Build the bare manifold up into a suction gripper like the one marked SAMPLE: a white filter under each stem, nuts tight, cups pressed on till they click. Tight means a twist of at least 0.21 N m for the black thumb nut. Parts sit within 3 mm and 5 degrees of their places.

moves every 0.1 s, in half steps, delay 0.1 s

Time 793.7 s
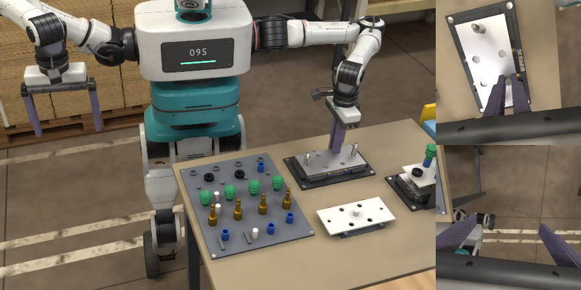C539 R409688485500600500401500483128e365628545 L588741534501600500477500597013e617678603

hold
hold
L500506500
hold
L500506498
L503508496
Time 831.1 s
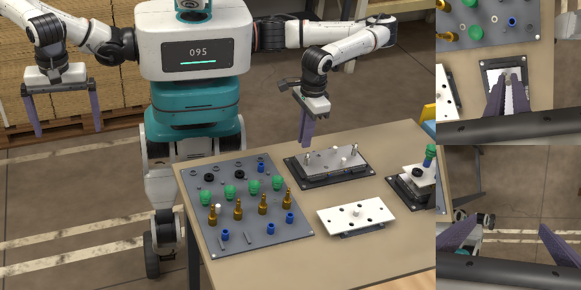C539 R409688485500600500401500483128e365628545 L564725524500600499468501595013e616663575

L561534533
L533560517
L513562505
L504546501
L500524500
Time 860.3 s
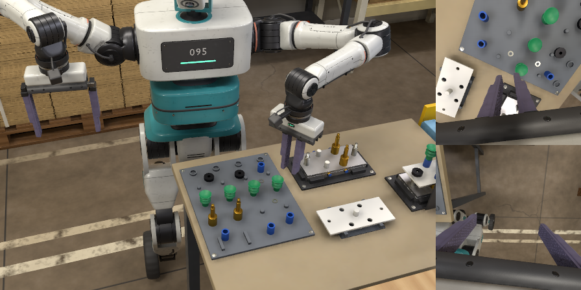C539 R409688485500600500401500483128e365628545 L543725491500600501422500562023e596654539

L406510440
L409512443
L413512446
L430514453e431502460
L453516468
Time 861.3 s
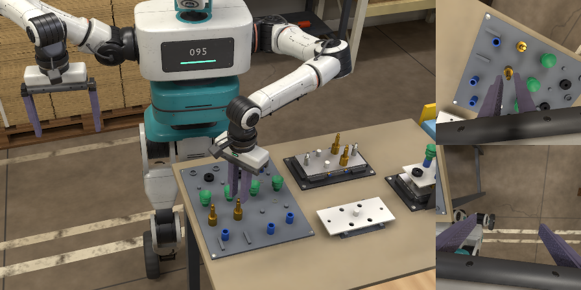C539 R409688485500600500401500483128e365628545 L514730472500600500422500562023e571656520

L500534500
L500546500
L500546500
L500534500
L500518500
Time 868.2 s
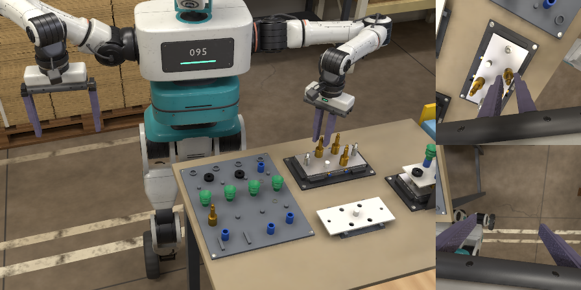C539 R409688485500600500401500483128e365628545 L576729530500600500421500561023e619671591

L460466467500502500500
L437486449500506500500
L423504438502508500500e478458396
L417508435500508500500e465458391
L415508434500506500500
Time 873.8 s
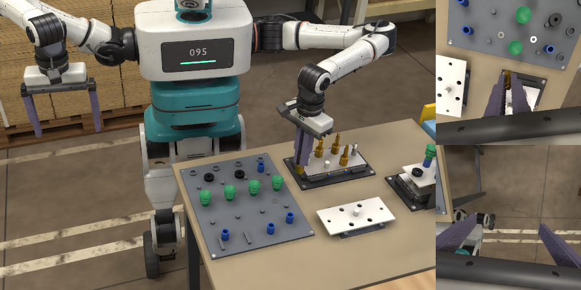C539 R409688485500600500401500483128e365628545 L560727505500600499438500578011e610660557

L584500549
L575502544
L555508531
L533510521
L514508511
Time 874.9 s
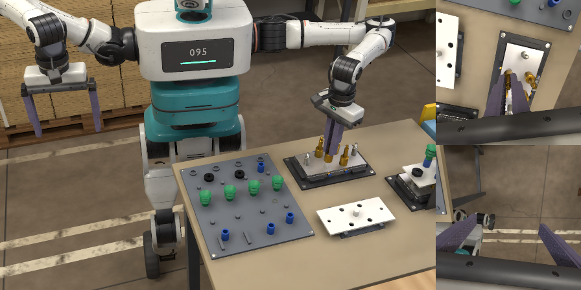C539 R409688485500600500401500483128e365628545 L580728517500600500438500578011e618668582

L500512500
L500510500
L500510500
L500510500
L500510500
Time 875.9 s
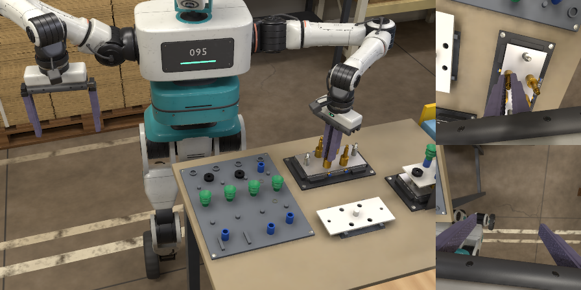C539 R409688485500600500401500483128e365628545 L580734517500600500438500578011e618669582

L500504500
L500502500
hold
hold
L500502500500500500512
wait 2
L500502500
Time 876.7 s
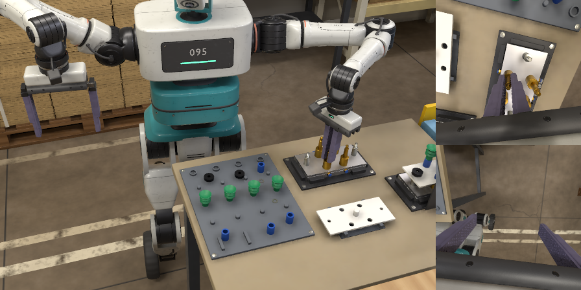C539 R409688485500600500401500483128e365628545 L580735517500600500438500578021e618669582

L500492500
L500476500
L500460500
L500450500
L502448490e496482487
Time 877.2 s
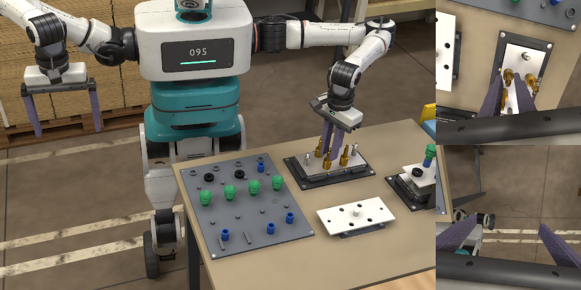C539 R409688485500600500401500483128e365628545 L580730517500600500438500578023e618669582

L507452475e494476476
L513472456500506500523e493480466
L518502438500518500500e489486453
L521528425500524500540
L523540413500524500540
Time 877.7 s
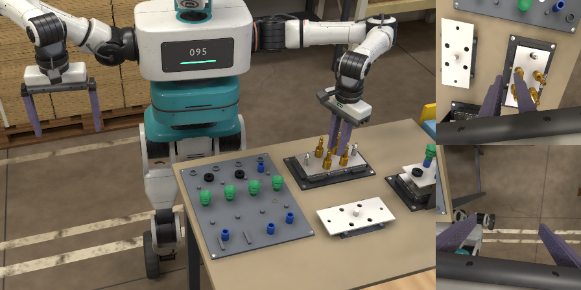C539 R409688485500600500401500483128e365628545 L582722508500600500443500582023e616664574

L527548405498524498540
L528550402498524498540
L527548407498524500540
L522544419498524500540
L518538438496518499535e475506452
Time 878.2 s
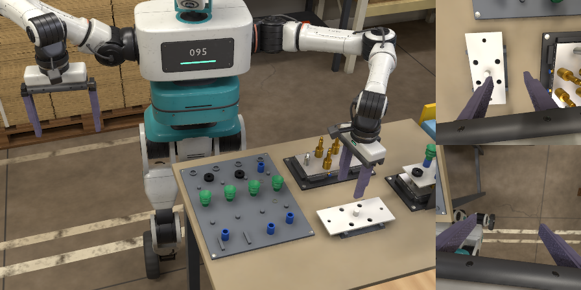C539 R409688485500600500401500483128e365628546 L589734483499600501463499593069e610665555

L513532458
L509522475
L504512489
hold
hold
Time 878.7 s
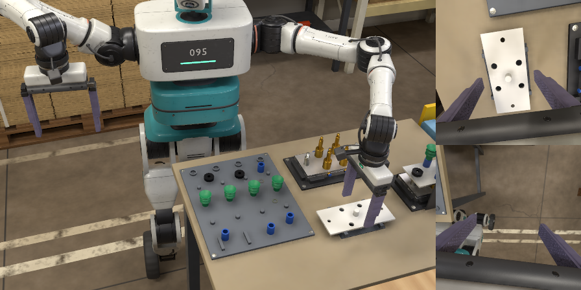C539 R409688485500600500401500483128e365628546 L592741473500600500470500595104e606667547

hold
L500514500
L500528500
L500530500
L500524500
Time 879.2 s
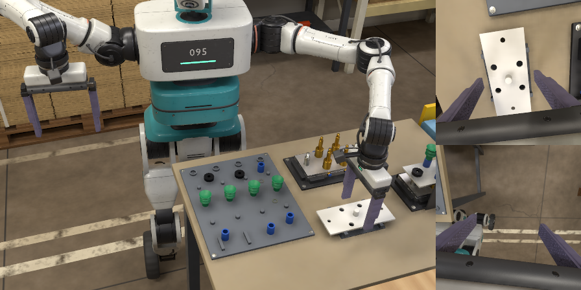C539 R409688485500600500401500483128e365628545 L592744473500600500470500595104e606668547

hold
L500504500
hold
L500500500500500500460
L500500500500500500460
L500500500500500500460
hold
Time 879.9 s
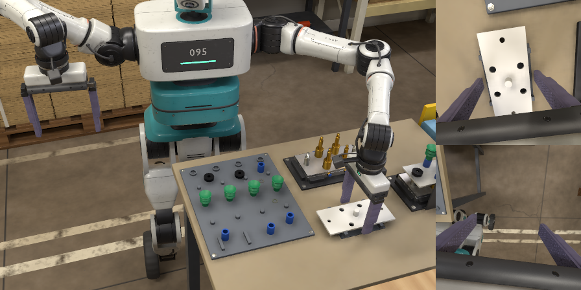C539 R409688485500600500401500483128e365628545 L592747473500600499470500595104e606669547

hold
L500500500500500500460
L500500500500500500490
L500500500500500500490
L500500500500500500490
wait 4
L500484500
L500466500
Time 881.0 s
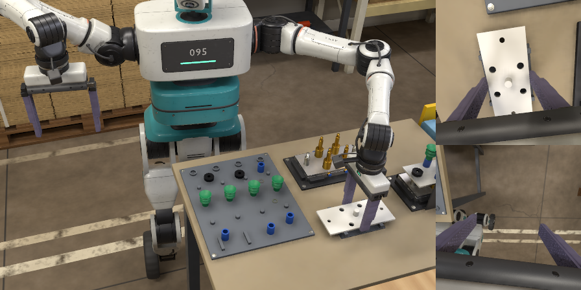C539 R409688485500600500401500483128e365628545 L592747473500600500470500595084e606669547

L499440504
L497422514
L493420535
L490430561
L487452583
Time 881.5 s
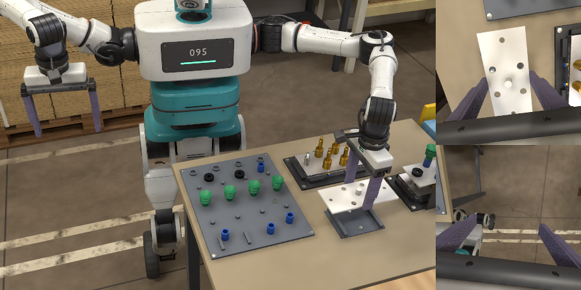C539 R409688485500600500401500483128e365628545 L591729478500600499470501595084e608664551

L487470595
L486480601
L484482601504500501500e524502576
L484482601
L484484601
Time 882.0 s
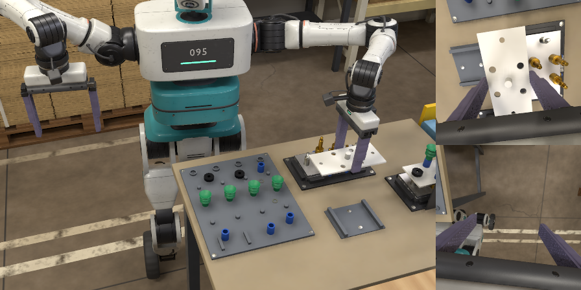C539 R409688485500600500401500483128e365628545 L587722504501600499470501595084e616664572

L485494595
L487504583
L491516555
L496524530
L498518512
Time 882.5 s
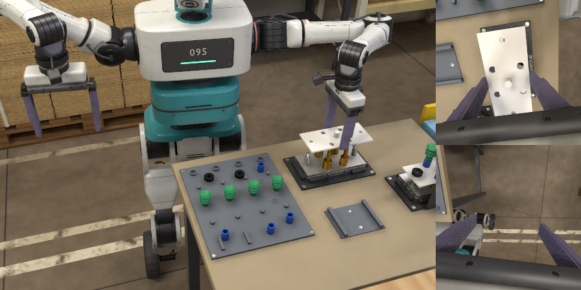C539 R409688485500600500401500483128e365628545 L584722525500600499470501595084e619669590

hold
L500500500
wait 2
L500504500
L500508500
L500510500
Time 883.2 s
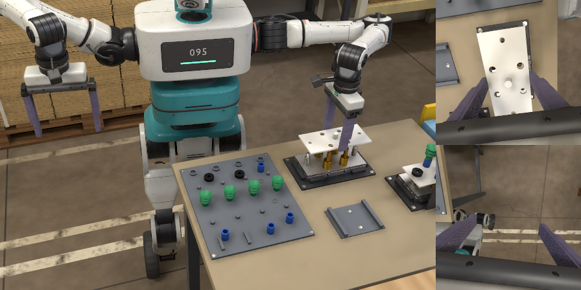C539 R409688485500600500401500483128e365628545 L584725526500600500470500595084e619670591

L500510500
L500510502
L500510500
L500510500
L500510500
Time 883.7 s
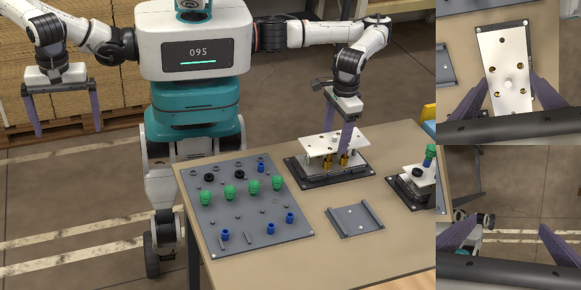C539 R409688485500600500401500483128e365628545 L584728526500600500470500595084e619671591

L500508500
L500508500
L500510500
L500510500
L500510500
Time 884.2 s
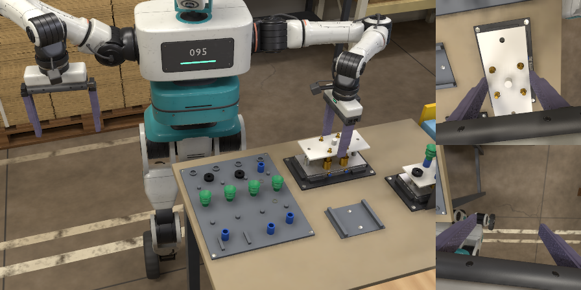C539 R409688485500600500401500483128e365628545 L584730526500600500470500595084e619671592

L500510500
L500510500
L500510500
L500510500
L500508500
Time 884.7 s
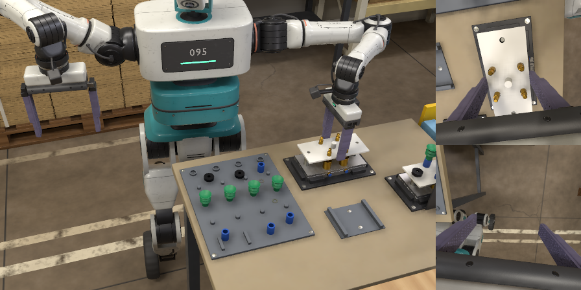C539 R409688485500600500401500483128e365628545 L584733526500600500470500595084e619672592

L500508500
L500510502
L500510502
L500510500
hold
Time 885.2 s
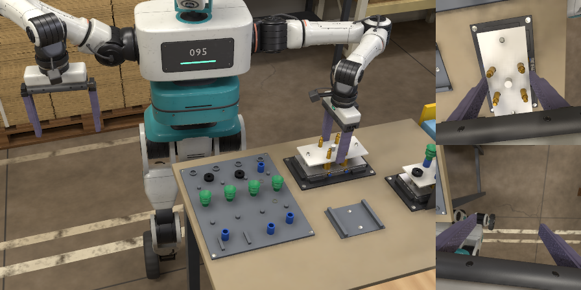C539 R409688485500600500401500483128e365628545 L584736526500600500470500595084e619672592

hold
hold
L500500500
hold
hold
hold
L500500500500500500513
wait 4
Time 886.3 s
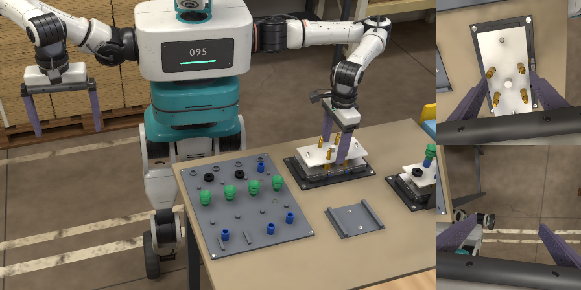C539 R409688485500600500401500483128e365628545 L584736526500600500470500595094e619672592

hold
L500496500
L500484500
L498464500
L490444498
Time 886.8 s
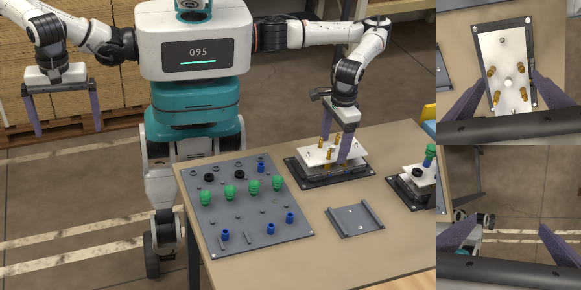C539 R409688485500600500401500483128e365628545 L584734526500600500470500595097e619672592

L481438494500498500495
L470454488500494500500
L456476485500488500482
L443494480500478500500
L429508476500472500468
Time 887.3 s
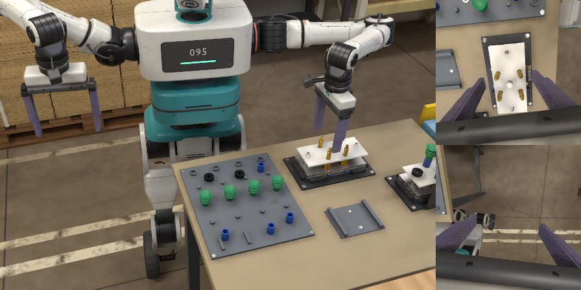C539 R409688485500600500401500483128e365628545 L576722523500600499463501593088e618668585

L418518471502470500500e487474424
L410524470500470502487e474472413
L406524469500470502500e469476410
L408524469500470502487e461482409
L412524470500468502500e456486414
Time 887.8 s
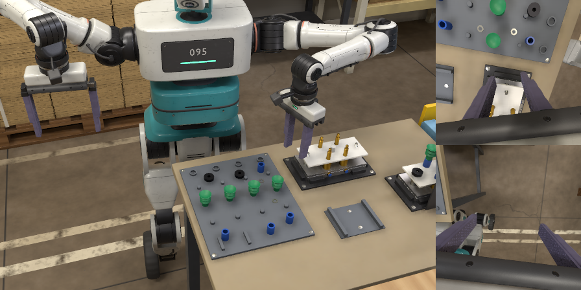C539 R409688485500600500401500483128e365628545 L553728515501600501439500579041e613662563

L422524472498470502490
L439526478498474502500
L452534484500480502500
L462548488500488502500
L471556490
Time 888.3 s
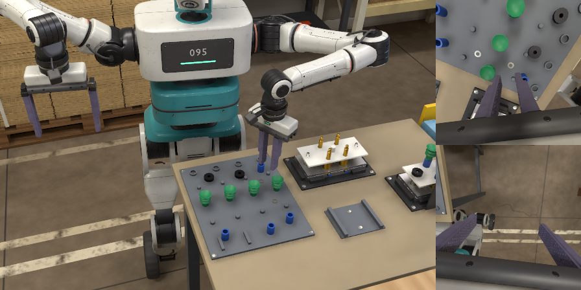C539 R409688485500600500401500483128e365628545 L535736509500600500422500562028e602660544

L485548493
L495532497
L500514500
hold
hold
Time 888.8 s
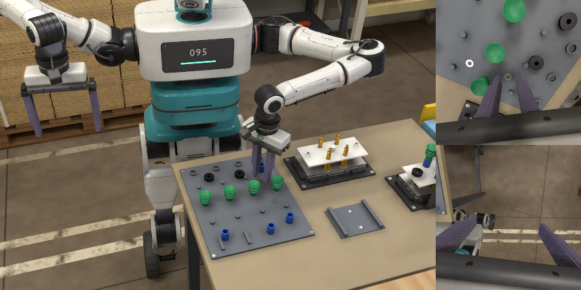C539 R409688485500600500401500483128e365628545 L532745508500600500421500562028e599665539

L500510498
L500520498
L500520498
L500514500
hold
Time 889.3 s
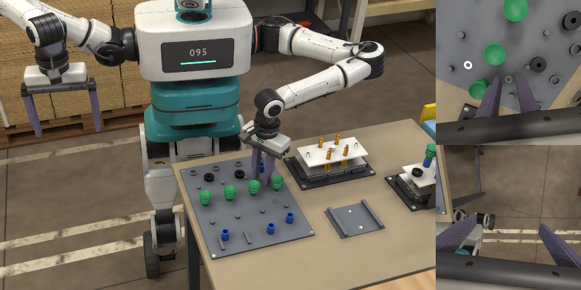C539 R409688485500600500401500483128e365628545 L532748507500600500421500562028e599666539

L500502500
L500502500500500500472
hold
hold
hold
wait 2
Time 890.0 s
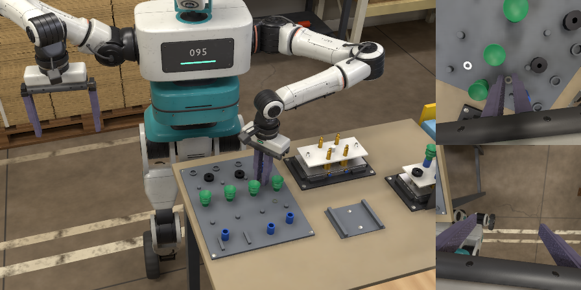C539 R409688485500600500401500483128e365628545 L532749507500600500421500562015e599667538

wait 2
L500486500
L504466503e501476506
L515440505
L531424510
L557430520
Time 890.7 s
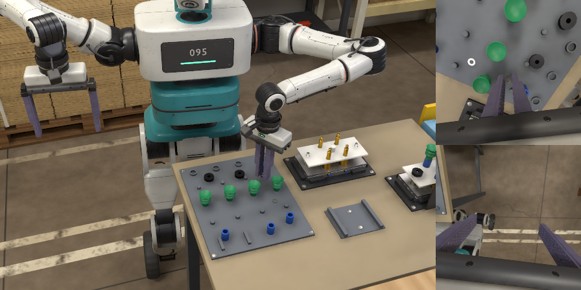C539 R409688485500600500401500483128e365628545 L533741508500600500421500562015e600663541

L580448526
L594462531
L600470532
L599472534
L602472533
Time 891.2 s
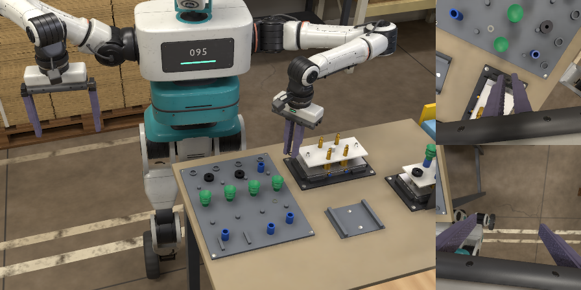C539 R409688485500600500401500483128e365628545 L554727515499600499421500562015e613662563

L602472533
L602474533
L600474532
L600474532
L600484532
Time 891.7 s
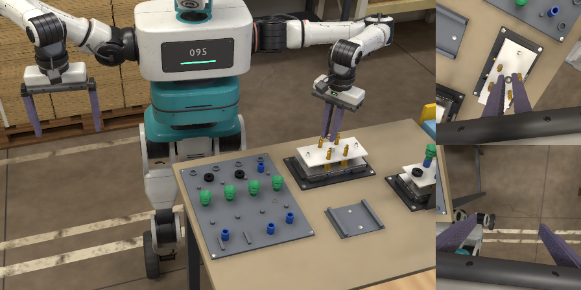C539 R409688485500600500401500483128e365628545 L582720524499600499421499562015e618669588

L592498529
L569530522
L542558513
L522560504
L508544502
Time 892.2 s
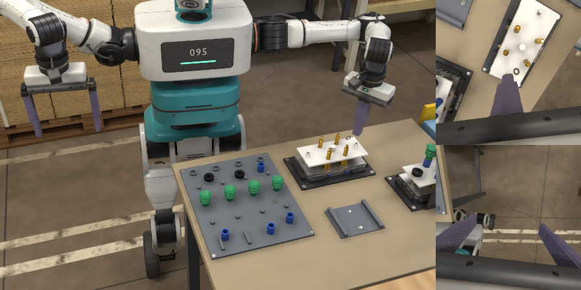C539 R409688485500600500401500483128e365628545 L602726531499600500421499562000e617675603

L500520500
hold
L500500500
L498498500500500500538
L490496500
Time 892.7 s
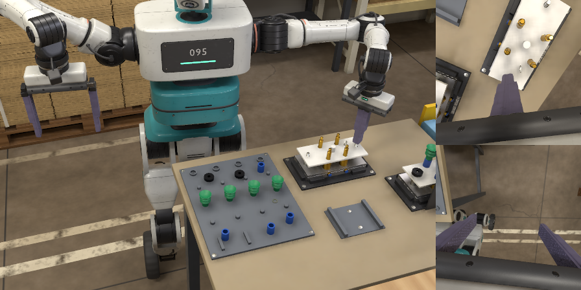C539 R409688485500600500401500483128e365628545 L603729531500600500421500562000e617675604

L482494498500504500500
L480496498500514500500
L482500496500518500500
hold
L498500500500504500500
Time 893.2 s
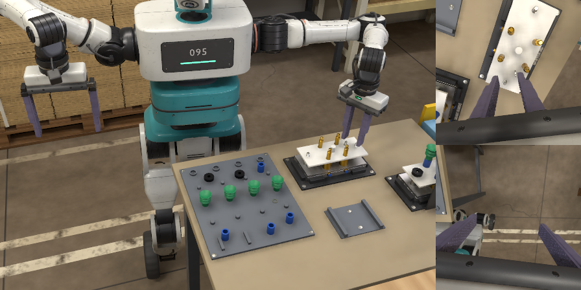C539 R409688485500600500401500483128e365628545 L598729531500600500427500569038e618675602

hold
hold
L500508500
L500514500
L500514500
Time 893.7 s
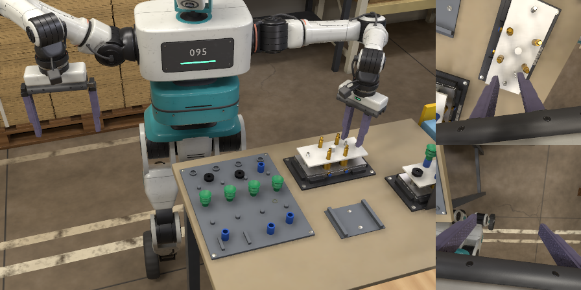C539 R409688485500600500401500483128e365628545 L598730531500600500428500569038e618675602

L502508498
L505504497
L505502495
L505500495
L505500495
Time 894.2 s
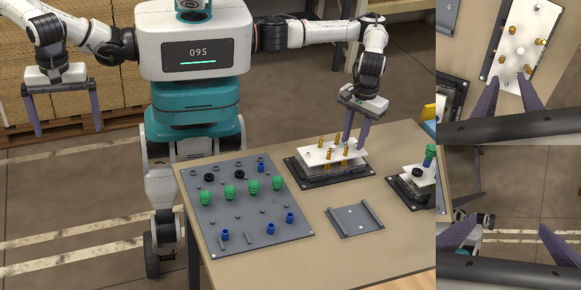C539 R409688485500600500401500483128e365628545 L599731530500600500428500569038e618675602

L503500496
hold
L498494502
L495490503500506500497
L493492503500518500500
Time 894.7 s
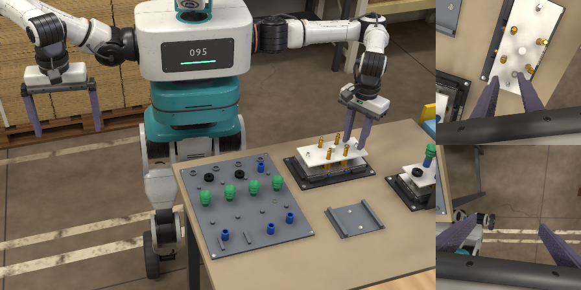C539 R409688485500600500401500483128e365628545 L599731529500600500428500570038e618675601

L495496503500528500500
L495500503500532500496
L493500503500532500495
L493500503500532500500
L493500503500534500500
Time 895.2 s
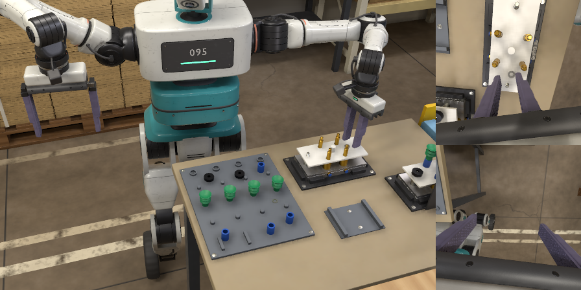C539 R409688485500600500401500483128e365628545 L598730530500600500450500586030e618675602

L493500503500534500500
L493500503500530500500
L496500501500518500500
L498500502500506500497
L500500500500500500497
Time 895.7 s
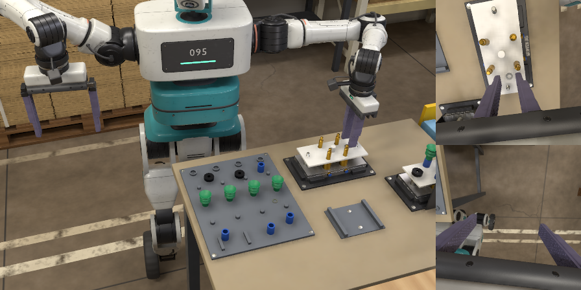C539 R409688485500600500401500483128e365628545 L596730531500600500472500596030e618675602

L500500500500500500497
hold
hold
hold
L500514502
L499526504
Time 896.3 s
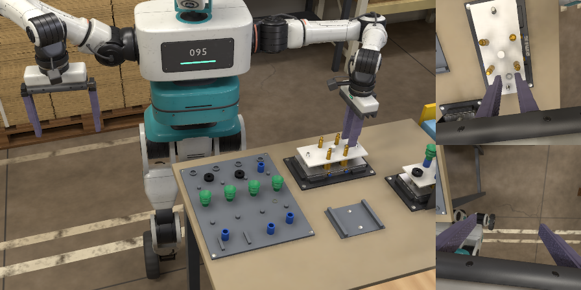C539 R409688485500600500401500483128e365628545 L596730531500600500472500596027e618675602

L500524502
L500514500
L500506500
L500502500
hold
L500502500500500500473
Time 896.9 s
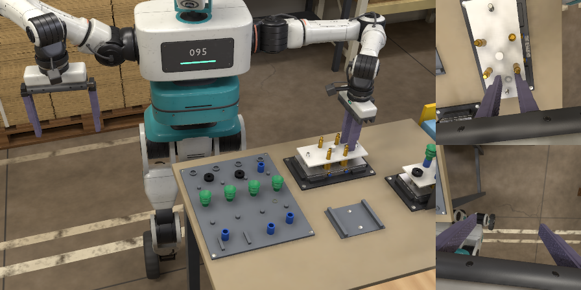C539 R409688485500600500401500483128e365628545 L596734531500600500472500596027e617675603

hold
hold
hold
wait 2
L500490500
L502478498500498500500
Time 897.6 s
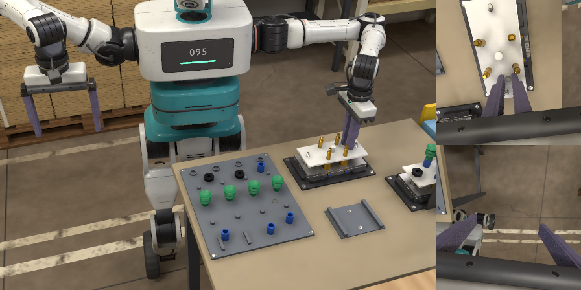C539 R409688485500600500401500483128e365628545 L596734531500600500472500596015e617675603

L508476500500494500500
L512480500502488500500
L514486501500478500500
L516490499500472500500
L518494502500470500500
